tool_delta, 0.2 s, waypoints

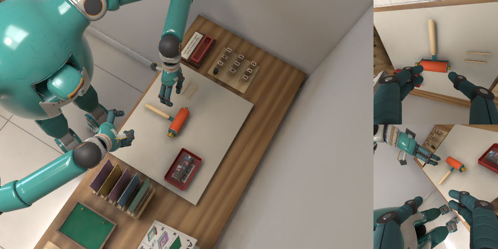R -119 1146 389, 32 71 63, 33 54 -77, 50, tips 0 -34 145, 12 33 146, -12 33 146. L 42 1253 538, 8 94 -32, 56 22 80, 49, tips 0 33 146, 12 -32 147, -12 -32 146. Base. Camera 1412, 7 94 32, 100 -7 0

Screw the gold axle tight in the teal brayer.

R500500500500500500501t500501500i500500500m500500500 L489505475507493501501i500500500 B500500500
